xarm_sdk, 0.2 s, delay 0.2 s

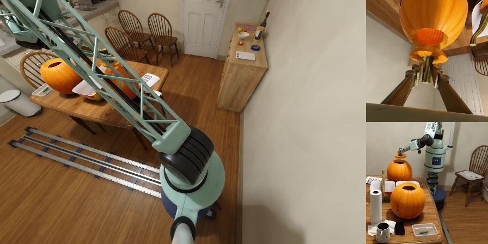R 750 -528 380, -53 -67 -51, 77 -64 4, 32. Base. Camera 1 141 808, 16 -55 -82, -96 -29 0
arm.set_servo_cartesian([750.5, -527.6, 379.8, 175.1, 59.1, 46.0])
arm.set_gripper_position(153)
base.move(0.0, 0.0, 0.0)

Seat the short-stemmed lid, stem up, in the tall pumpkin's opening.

arm.set_servo_cartesian([751.0, -527.5, 365.3, 179.7, 63.5, 49.8])
arm.set_gripper_position(3)
base.move(-0.1, 0.0, 0.0)
